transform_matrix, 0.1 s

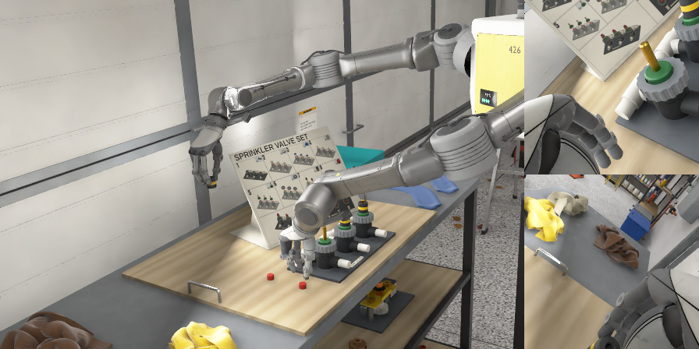R 790 -413 228, 0 0 -100, 85 53 0, 20, tips 15 30 134, 25 66 135, 7 65 136, -11 47 60. L 670 -70 63, 0 0 -100, -9 100 0, 33, tips 15 -26 134, 25 -75 135, 7 -76 136, -11 -43 71. Base. Camera 1190 1162 741, -32 -90 -30, -93 35 -7
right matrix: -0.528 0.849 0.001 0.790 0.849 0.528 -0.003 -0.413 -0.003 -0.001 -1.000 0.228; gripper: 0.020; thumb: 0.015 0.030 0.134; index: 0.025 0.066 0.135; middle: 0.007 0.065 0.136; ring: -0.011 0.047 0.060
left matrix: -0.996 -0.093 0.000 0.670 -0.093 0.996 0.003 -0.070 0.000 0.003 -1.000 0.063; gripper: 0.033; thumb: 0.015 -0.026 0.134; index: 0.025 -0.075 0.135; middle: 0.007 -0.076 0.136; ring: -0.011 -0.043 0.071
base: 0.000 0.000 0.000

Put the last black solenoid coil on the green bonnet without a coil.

right matrix: -0.557 0.831 0.000 0.783 0.831 0.557 -0.001 -0.379 -0.001 0.000 -1.000 0.237; gripper: 0.005; thumb: 0.015 0.046 0.130; index: 0.025 0.059 0.133; middle: 0.006 0.058 0.132; ring: -0.011 0.046 0.060
left matrix: -0.996 -0.093 0.000 0.670 -0.093 0.996 0.003 -0.070 -0.001 0.003 -1.000 0.063; index: 0.025 -0.076 0.135; middle: 0.007 -0.076 0.135; ring: -0.011 -0.043 0.072
